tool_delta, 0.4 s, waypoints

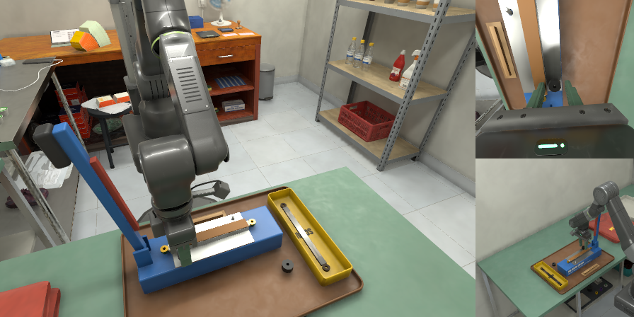R -114 478 335, 0 100 0, 37 0 -93, 40. Base. Camera 573, 0 59 80, 100 1 0

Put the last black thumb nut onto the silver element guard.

R524508472500500477500 B500500500
